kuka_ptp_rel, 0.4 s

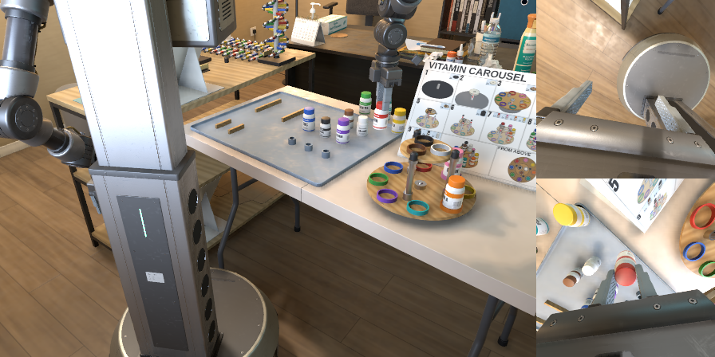R joints 72 78 -104 100 -59 -9 -2, 361 -554 873, 1 0 -100, -93 -38 -1, 33. L joints -39 4 -6 91 0 -47 1, 95 248 584, 8 -3 -100, -13 -99 2, 110. Torso joints 836. Base. Camera -934 -457 1373, 84 17 -51, 18 -98 -3

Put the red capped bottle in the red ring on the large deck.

R: PTP_REL {A1 -6.01, A2 10.27, A3 -2.15, A4 0.45, A5 8.67, A6 1.91, A7 -13.49}
R: GRIP(26.6)
L: PTP_REL {A1 0.05, A2 0.00, A3 0.02, A4 -0.04, A5 -0.05, A6 -0.03, A7 0.02}
